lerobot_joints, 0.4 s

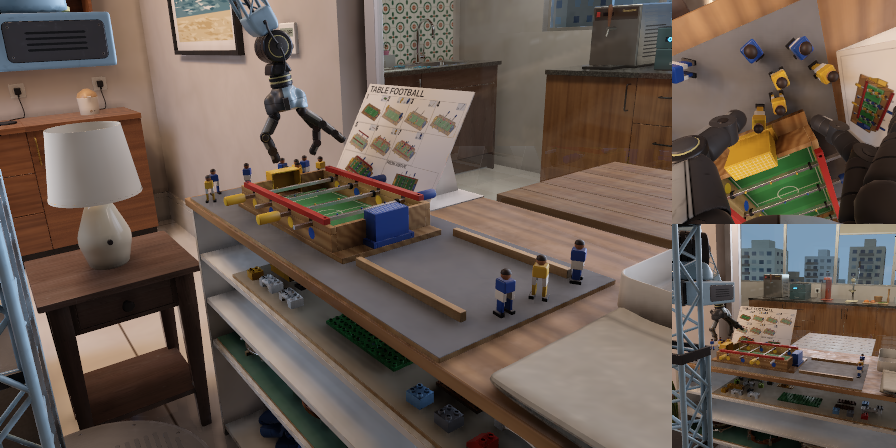R joints -46 59 -22 103 41 18 17, 676 299 114, 13 -5 -99, 93 -34 14, 80, tips 0 -59 176, 30 125 157, 0 44 178, -30 125 157. Torso joints 731. Base. Camera 53 -1098 420, 44 84 -32, 88 -48 -6
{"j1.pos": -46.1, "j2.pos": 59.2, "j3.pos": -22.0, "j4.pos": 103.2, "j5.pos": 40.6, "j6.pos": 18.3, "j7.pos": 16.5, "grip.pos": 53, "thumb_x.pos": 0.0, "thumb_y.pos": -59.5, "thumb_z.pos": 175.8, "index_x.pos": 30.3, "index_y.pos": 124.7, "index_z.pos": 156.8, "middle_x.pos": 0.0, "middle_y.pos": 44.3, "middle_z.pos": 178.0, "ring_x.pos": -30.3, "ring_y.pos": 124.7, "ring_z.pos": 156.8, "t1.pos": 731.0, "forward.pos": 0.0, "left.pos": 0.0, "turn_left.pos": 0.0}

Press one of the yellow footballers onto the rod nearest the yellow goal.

{"j1.pos": -45.8, "j2.pos": 59.4, "j3.pos": -21.6, "j4.pos": 102.9, "j5.pos": 40.7, "j6.pos": 17.9, "j7.pos": 16.3, "grip.pos": 33, "thumb_x.pos": 0.0, "thumb_y.pos": -43.7, "thumb_z.pos": 175.7, "index_x.pos": 30.3, "index_y.pos": 125.0, "index_z.pos": 156.5, "middle_x.pos": 0.0, "middle_y.pos": 29.3, "middle_z.pos": 178.0, "ring_x.pos": -30.3, "ring_y.pos": 125.0, "ring_z.pos": 156.5, "t1.pos": 730.9, "forward.pos": 0.0, "left.pos": 0.0, "turn_left.pos": 0.0}
